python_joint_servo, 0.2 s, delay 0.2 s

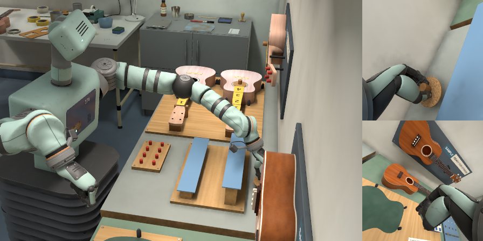R joints 108 125 -78 125 118 -88 67, 382 -434 287, 0 1 -100, 97 -25 0, 0, tips 17 37 67, 15 39 104, 5 37 62. L joints 87 36 -86 46 100 -45 26, 718 164 24, 0 0 -100, -95 30 0, 12, tips 12 -26 104, 20 -51 106, 5 -52 105. Torso joints 235. Base. Camera 819 -1078 934, -28 83 -49, 95 32 2
right.servo_j([1.879, 2.176, -1.369, 2.187, 2.061, -1.528, 1.170])
right.gripper.move(0.000)
right.move_thumb(0.017, 0.037, 0.067)
right.move_index(0.015, 0.039, 0.104)
right.move_middle(0.005, 0.037, 0.062)
left.servo_j([1.515, 0.625, -1.498, 0.798, 1.748, -0.794, 0.460])
left.gripper.move(0.012)
left.move_thumb(0.012, -0.026, 0.104)
left.move_index(0.020, -0.051, 0.106)
left.move_middle(0.005, -0.052, 0.105)
torso.move(0.235)
base.move(0.000, 0.000, 0.000)

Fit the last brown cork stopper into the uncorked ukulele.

right.move_index(0.015, 0.040, 0.105)
left.servo_j([1.624, 0.721, -1.457, 0.916, 1.796, -0.953, 0.547])
left.gripper.move(0.000)
left.move_thumb(0.014, -0.043, 0.099)
left.move_index(0.019, -0.043, 0.103)
left.move_middle(0.004, -0.045, 0.102)
